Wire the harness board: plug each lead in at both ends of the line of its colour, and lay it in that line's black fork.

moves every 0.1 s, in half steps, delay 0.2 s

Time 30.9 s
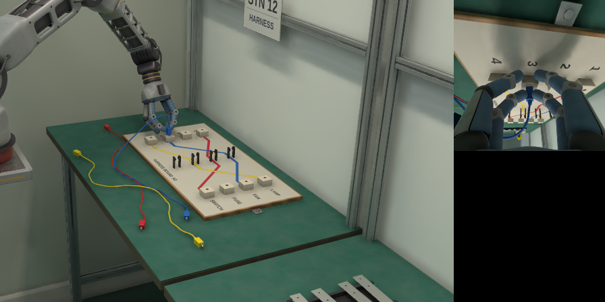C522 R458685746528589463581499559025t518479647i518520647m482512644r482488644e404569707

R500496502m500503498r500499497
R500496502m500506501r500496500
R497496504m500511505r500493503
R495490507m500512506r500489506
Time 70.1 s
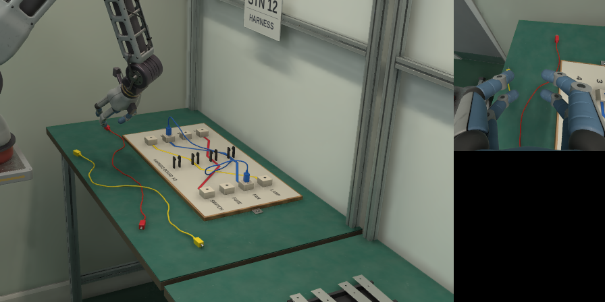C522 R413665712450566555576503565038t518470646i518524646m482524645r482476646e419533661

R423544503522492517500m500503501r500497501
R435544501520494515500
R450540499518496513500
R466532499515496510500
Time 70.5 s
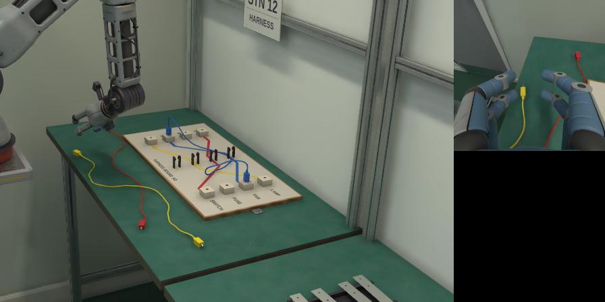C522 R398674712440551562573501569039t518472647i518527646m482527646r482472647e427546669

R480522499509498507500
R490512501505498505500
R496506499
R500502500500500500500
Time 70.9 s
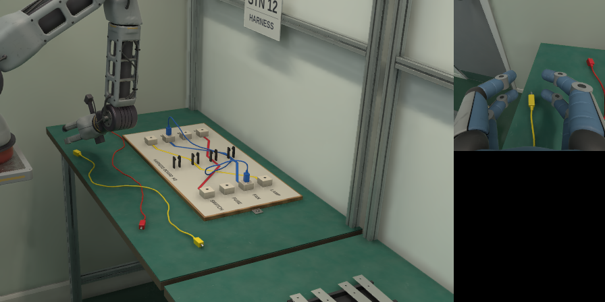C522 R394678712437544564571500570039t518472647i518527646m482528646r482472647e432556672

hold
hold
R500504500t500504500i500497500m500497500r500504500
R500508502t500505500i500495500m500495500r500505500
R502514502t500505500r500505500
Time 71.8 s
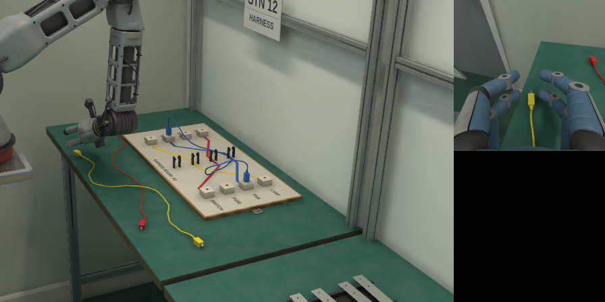C522 R394682713437544564571500570026t518479647i518521646m482521646r482479647e434561674

R500532502t500498501r500497501
R500524500
R500514500
hold
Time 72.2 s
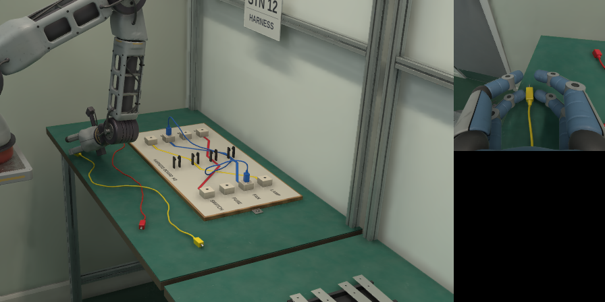C522 R394688713437544564571500570022t518481646i518519646m482519646r482481646e437567676

Rt500499500
R500500500
Ri500501500
Rt500502500i500499500m500499500r500501500
R500500500500498500500t500505500i500496500m500496500r500505500
hold
Rt500505500i500496500m500496500r500505500
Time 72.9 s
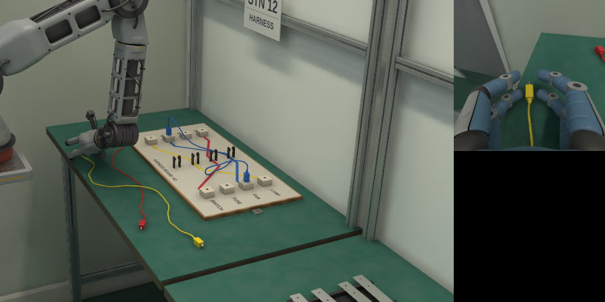C522 R395689713437544564571500570021t518481646i518519646m482519646r482481646e437568676

Rt500505500i500496500m500496500r500505500
Rt500505500i500496500m500496500r500505500
Rt500505500i500496500m500496500r500505500
Rt500505500i500496500m500501500r500500499
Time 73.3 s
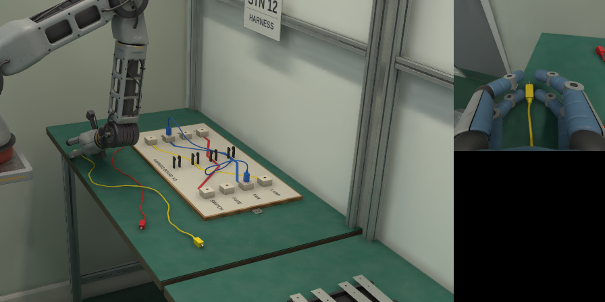C522 R395689713437544564571500571010t518488646i518514646m482515646r482487647e437568676

Rt500505500i500496500m500501500r500500499
Rt500505500i500496500
Ri500496500
Ri500496500
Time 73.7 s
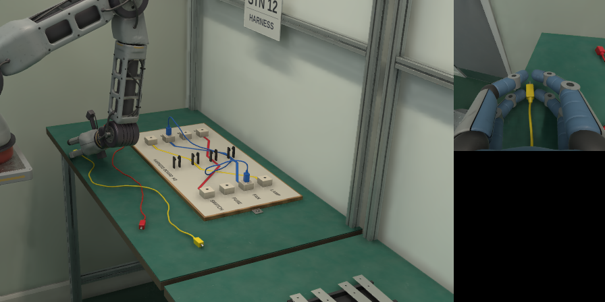C522 R395689713437544564571500571000t518494646i518510646m482516647r482487646e437568676

Ri500495500r500499500
Rt500506497i500492496m500491497r500508497
Rt500508496i500490495m500488496r500511496
Rt500504498i500496497m500494498r500505498
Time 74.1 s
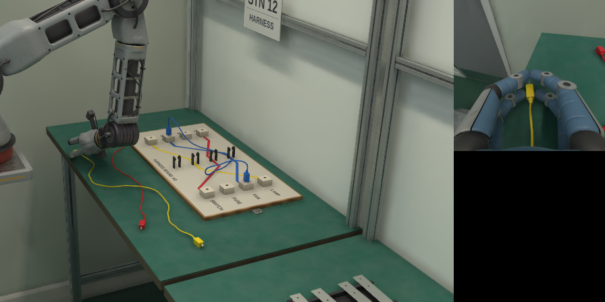C522 R395689713437544564571500571000t518495647i518507647m482515647r482487646e437568676

Ri500496498r500504499
hold
R500496500t500501499i500497499m500496499
R502488500498500500500t500497500i500501500m500496500r500504500
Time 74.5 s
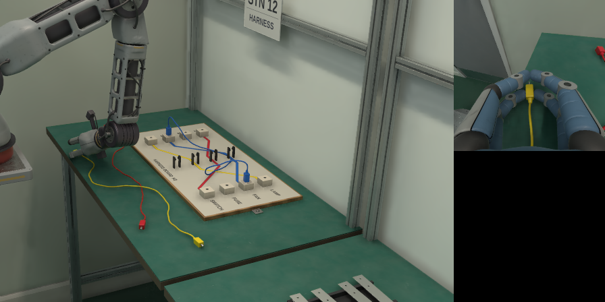C522 R395689713437544564571500571000t518495646i518508646m482514646r482487646e437568676

R504478503495500495500t500495500i500502500r500503500
R505468507489502490500
R509460509484502487500m500495499r500504499
R514454512478502483500m500495499r500505499
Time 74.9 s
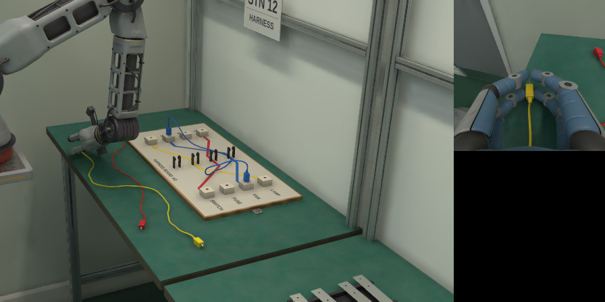C522 R395685714439549562571500570002t518491646i518509646m482514647r482487647e433560675

R520452515475502478500m500494499r500506499
R524454518471502476500
R529458521469500475500m500493498r500507498
R533462521471502476500r500508497
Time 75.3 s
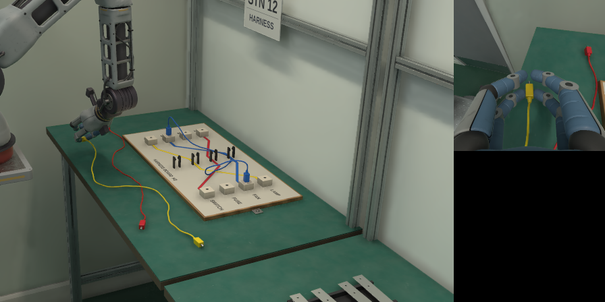C522 R400675717450571550573503569003t518490646i518510646m482513648r482487648e418541674

R537468524471502476500m500492497
R539472526471502476500r500509496
R542476528471504476500m500491496
R544478529471504476500m500490496r500510496
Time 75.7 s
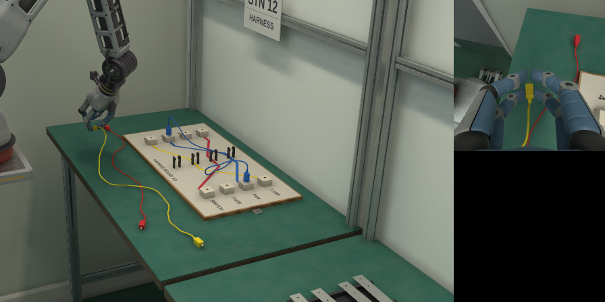C522 R407669721462586535574505568003t518490646i518510646m482513648r482487648e404529672

R544484529472504474500
R544488529474502474500m500490496r500511496
R546492531473502476500m500489495
R548496529471504476500r500512495
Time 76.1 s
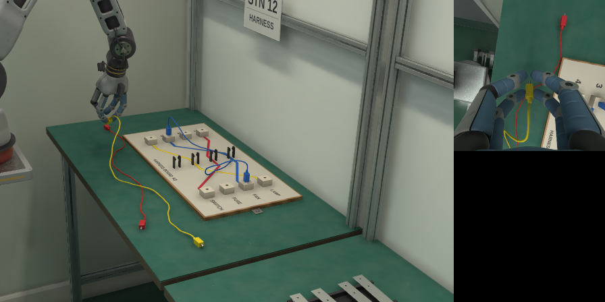C522 R419666727482597514576504565003t518490646i518510646m482513648r482487648e397527675

R550502528470504473500m500488495
R550506528472502474500r500513495
R550510528472502474500m500487495
R551512526472504474500
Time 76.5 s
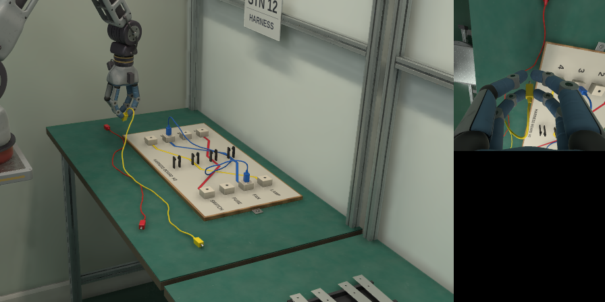C522 R430666732501600493578504562003t518490646i518510646m482512647r482487647e395532683

R547516523470504473500r500514494
R543520521472502474500m500486494
R536520519475502476500r500515494
R528518514479502479500m500485494
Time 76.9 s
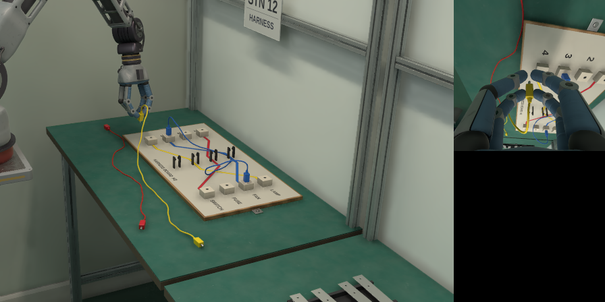C522 R441669737519594472580502560003t518490646i518510646m482512647r482487647e396543695

R517514509484502484500r500516493
R509510505489500490500
R504504503495500495500m500484493r500517493
hold
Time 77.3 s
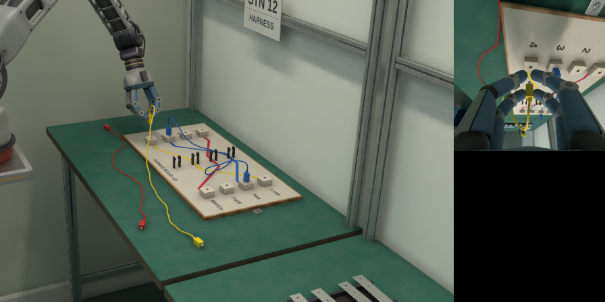C522 R445672738528588462581500559003t518490646i518510646m482512647r482488647e396552701

Rm500483493
Rr500518492
Rm500482492
R500508500
R500518500m500481492r500519492
R500532500
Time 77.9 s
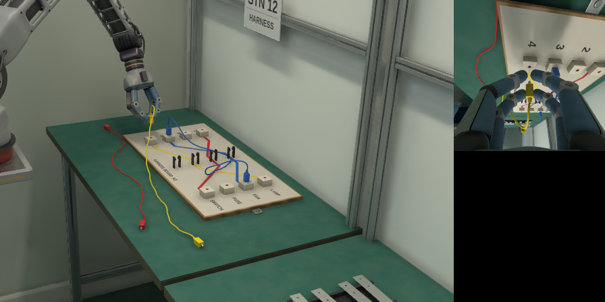C522 R445672738528588462581500559003t518490646i518510646m482512647r482488647e396552702

R500538500
R500534500m500480491r500520491
R500524498
R500514498r500521491
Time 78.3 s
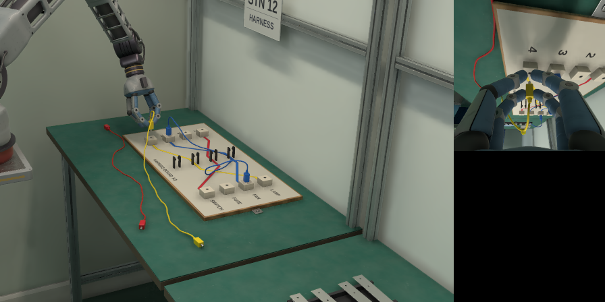C522 R445679738528588461581500559003t518490646i518510646m482512647r482488647e397557704

R500504500m500479491
hold
Rm500478490r500522490
hold
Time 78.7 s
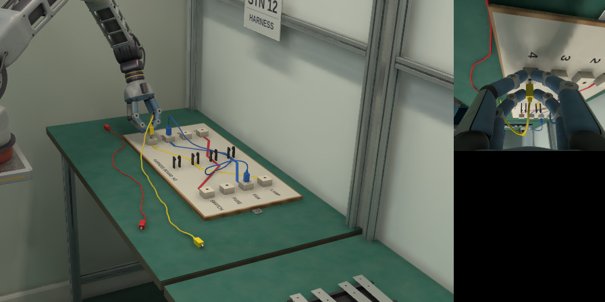C522 R445681738528588461581500559003t518490646i518510646m482512647r482488647e397558705

R500502500
R500504500m500477489r500522489
R502508500r500523489
R502510500
R500510498m500476488
R500512498r500524488
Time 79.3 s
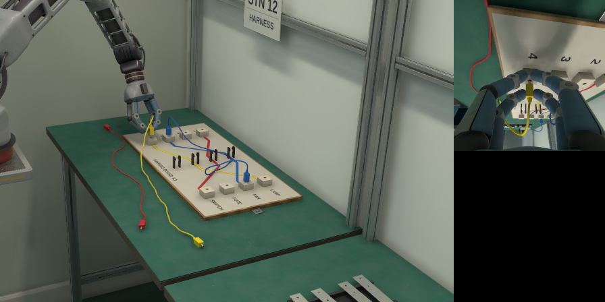C522 R445682738528588461581500559003t518490646i518510646m482512647r482488647e398559705

R500516498
R500516498m500476488
R501518496m500475488
R503520496r500525488
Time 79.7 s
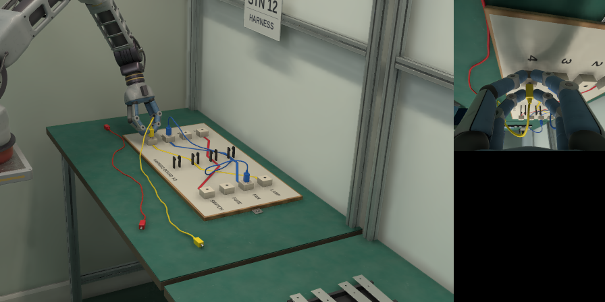C522 R445684738528588461581500559003t518490646i518510646m482512647r482488647e398560706

R503518496r500525488
R503522494m500474488
R503526492
R503530492r500526488
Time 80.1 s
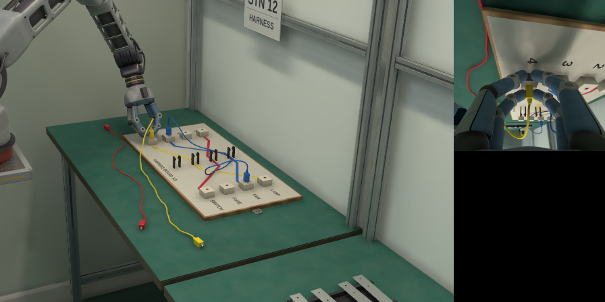C522 R445685738529588461581500559003t518490646i518510646m482512646r482488647e398561706

R500500500500500500500
R500498498502500502500r500527488
Rm500474488
Rr500528487
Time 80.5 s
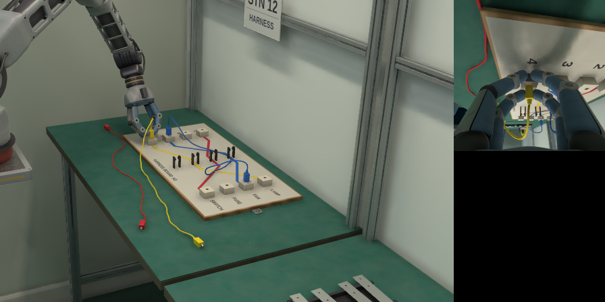C522 R445685738529587461581499559003t518490646i518510646m482511647r482488647e398561706

Rm500473487
hold
Rr500529486
R501500496
R501496496m500472487
R501496496500500502500m500472486
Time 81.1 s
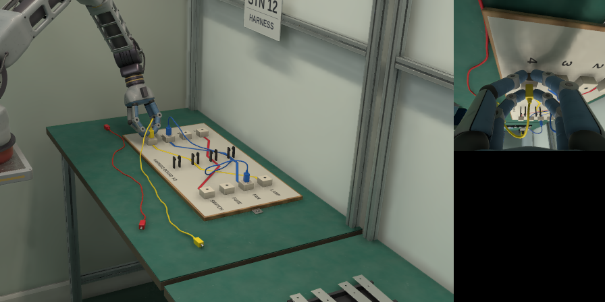C522 R445684738529588461581500559003t518490646i518510646m482512647r482488647e398560706

R500496498r500529485
Rm500471485
hold
R500498498t500498500i500502500m500472485r500528485
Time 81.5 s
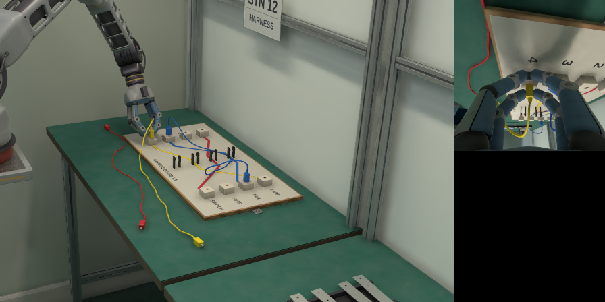C522 R445684738528588462581500559004t518490646i518510646m482512648r482489647e398560706

R500500498t500494500i500506500m500476485r500524485
R500504498t500491500i500509500m500480486r500519486
Rt500490500i500511500m500485488r500514488
Rt500489500i500512500m500490490r500509490
Rt500491500i500510500m500494493r500504493
Rt500494500m500497495r500502495
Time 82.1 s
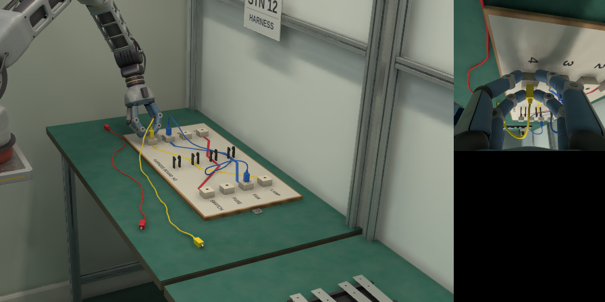C522 R445685738528588461581500559023t518480646i518519646m482513644r482488644e398560706

Rm500499498r500500498
Rm500502500r500497500
R497492506m500504501r500495501
R495490507m500506502r500493502
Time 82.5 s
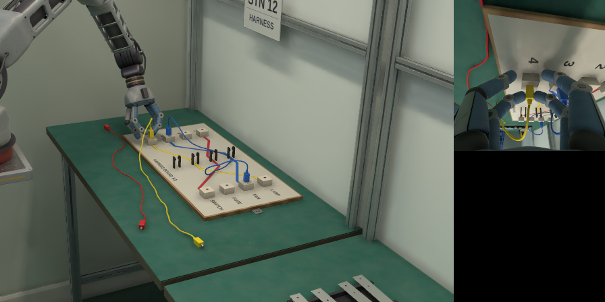C522 R445685738528588461581500559038t518473646i518527646m482514641r482486641e398560706

R492482511m500510504r500490504
R490472515500498502500m500510504r500490504
R488458512497494506500m500508503r500493503
R491448505493490509500r500496502
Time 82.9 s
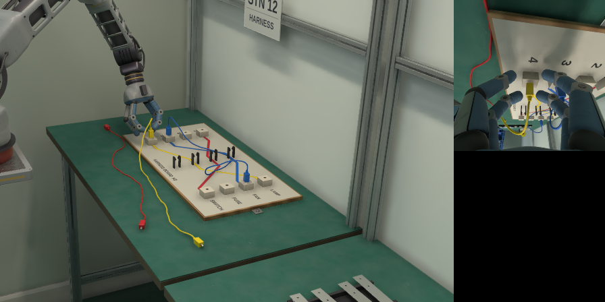C522 R444682740528588461581500559039t518473646i518527646m482522644r482478644e396558706

R495436493490484515500m500502501
R499432480487478518500
R508430463485476520500
R511436451485474522500
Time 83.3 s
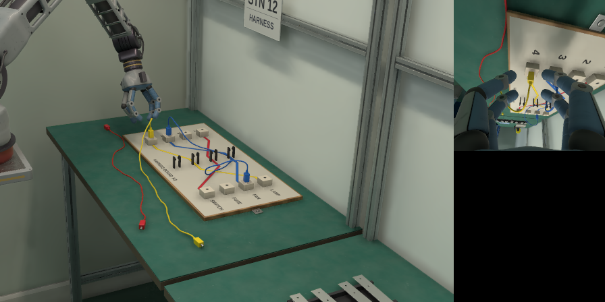C522 R442669740524588459574511566039t518473646i518527646m482528646r482472646e395551701

R515442442484474524500
R518448434484474524500
R521454428485474522500
R521460426483474522500
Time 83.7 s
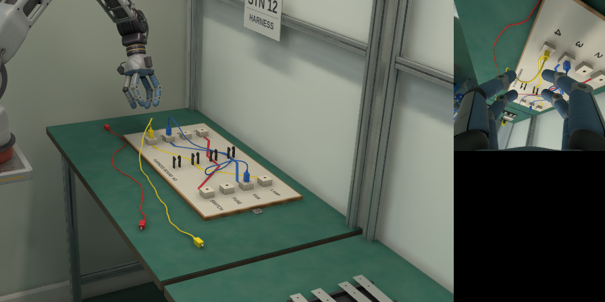C522 R445655726517587453554532578039t518473646i518527646m482528646r482472646e397542693

R521466424483474522500
R524470421484474524500
R524474419484474524500
R526478419483474522500
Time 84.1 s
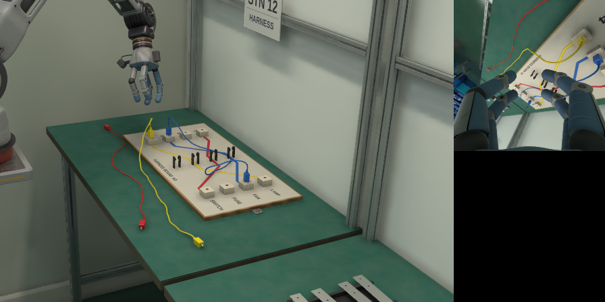C522 R449648712513584447534546582039t518473646i518527646m482528646r482472646e399535684

R526480419483472522500
R526482419485474522500
R526486419485474522500
R526488417485474522500
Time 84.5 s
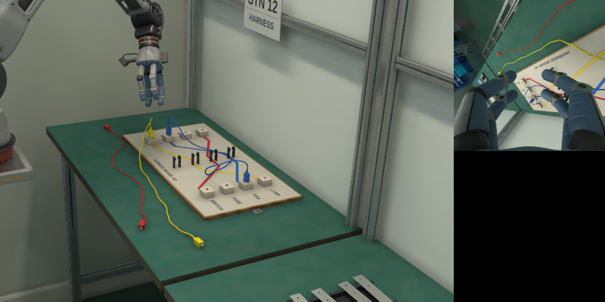C522 R455642692510579439505561579039t518473646i518527646m482528646r482472646e402531677

R526492417483474522500
R526492417483474522500
R526494417485474522500
R528496417485474522500
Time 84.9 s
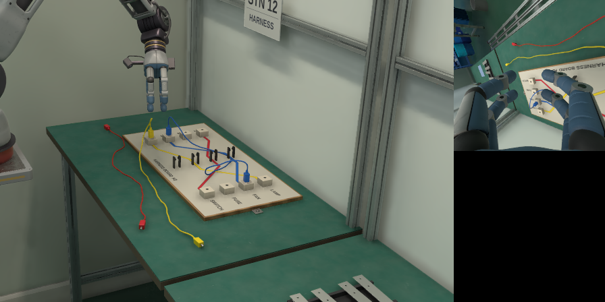C522 R460640673509573432479568570039t518473646i518527646m482528646r482472646e405529670

R528498417485472522500
R528500419485472522500
R528504419483474522500
R528506419483474522500
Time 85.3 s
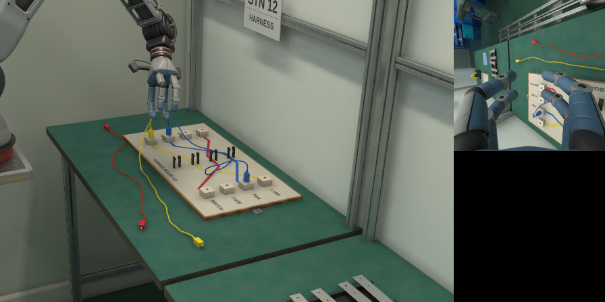C522 R465639657511568427458569558039t518473646i518527646m482528646r482472646e409527663

R528508417485474522500
R528510419485474522500
R530514422484472524500
R528516421484472524500
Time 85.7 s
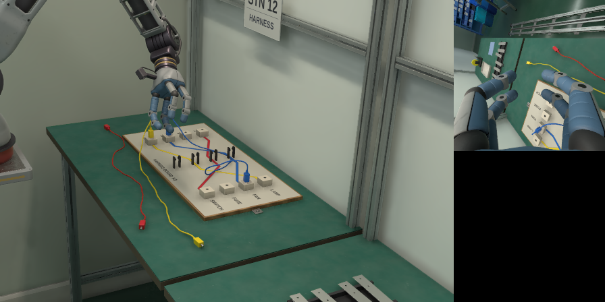C522 R472640639515561422436566540039t518473646i518527646m482528646r482472646e414528658

R528518421485474522500
R528520423485474522500
R529524425485472522500
R527530425485472522500
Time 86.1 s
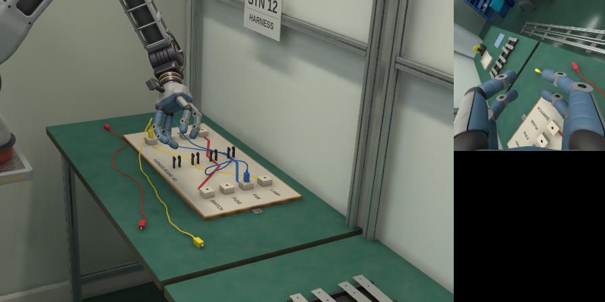C522 R479644620521555419418555516039t518473646i518527646m482528646r482472646e420530651

R527534427485474522500
R526538431485474522500
R526544435485472522500
R523550439485472522500
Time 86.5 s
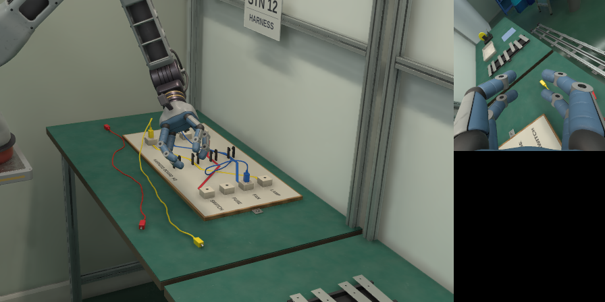C522 R485652604528550418409540493039t518473646i518527646m482528646r482472646e429535645

R520554446485474522500
R517558456485474522500
R513560466485472522500
R512558473487474522500
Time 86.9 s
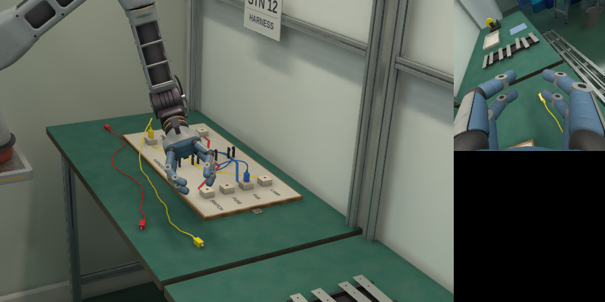C522 R489661594535546418407524474039t518473646i518527646m482528646r482472646e438545638

R509552481487476520500
R506544489489480517500
R503530494492486511500
R503518496495490507500
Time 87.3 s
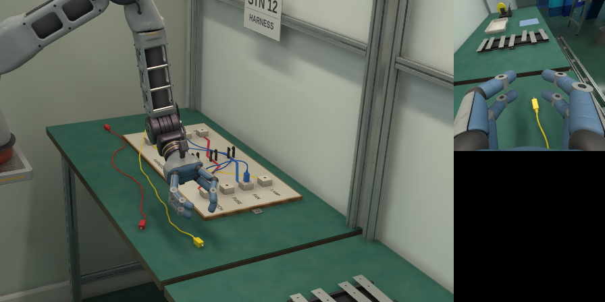C522 R492674588543544421412504454039t518473646i518527646m482528646r482472646e446555635

R502510498
R500504500
hold
hold
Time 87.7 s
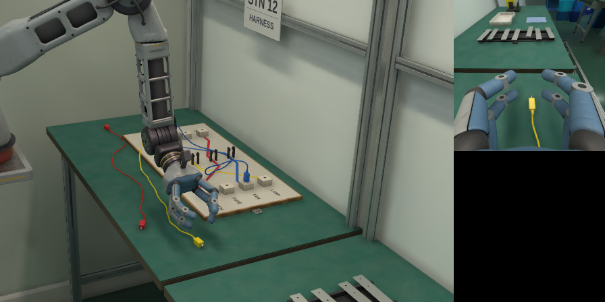C522 R493677588545544422414500450039t518473646i518527646m482528646r482472646e447557635

R498502500t500501500i500499500m500499500r500501500
R498506500500498500500t500505500i500496500m500495500r500505500
R498512500
R496516501500496500500t500504500i500496500m500495500r500505500
R496520501t500501500i500499500m500499500r500501500
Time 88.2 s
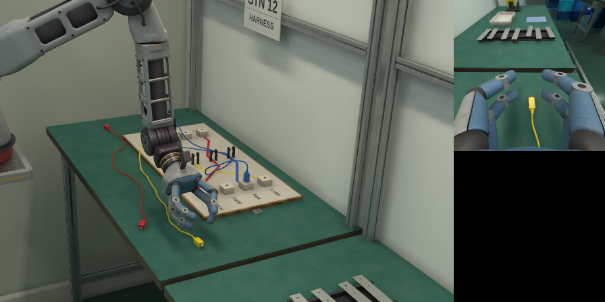C522 R492678588546544423414500449034t518475646i518526646m482525646r482474646e448558635

R494522499500496502500t500506499i500491498m500491498r500509498
R496526499t500501500i500499500m500499500r500501500
R496528499502498500500t500502500i500497500m500497500r500503500
R498530502502498500500t500499501i500501501m500502501r500498501
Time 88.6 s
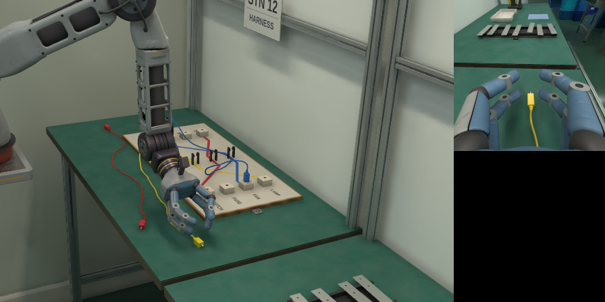C522 R491683588548544424415500447023t518481646i518519645m482519646r482481646e450562635

R498526500500498500500r500499501
R500518500
R500510500
R500504500
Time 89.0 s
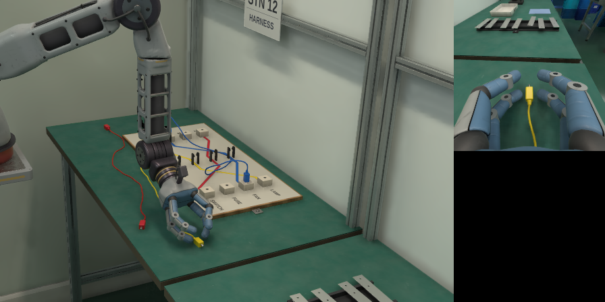C522 R491688588549544425416500446025t518480647i518520646m482520646r482479647e452567635

hold
hold
Rt500502500i500499500m500499500r500502500
Rt500506500i500496500m500495500r500506500
hold
